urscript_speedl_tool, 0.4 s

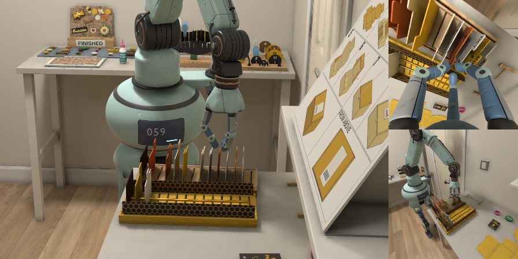R 73 560 1491, -6 100 0, 99 6 -10, 14, tips 0 -15 147, 13 7 147, -13 7 147. Base. Camera 689, 0 33 94, 100 -1 0

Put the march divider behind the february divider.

speedl(in_tool([0.002, 0.002, 0.005, 0.00, 0.00, 0.01]), a=5)
rq_move(230)
set_thumb([0.000, 0.000, 0.000])
set_index([0.000, 0.000, 0.000])
set_middle([0.000, 0.000, 0.000])
set_base([0.000, 0.000, 0.000])
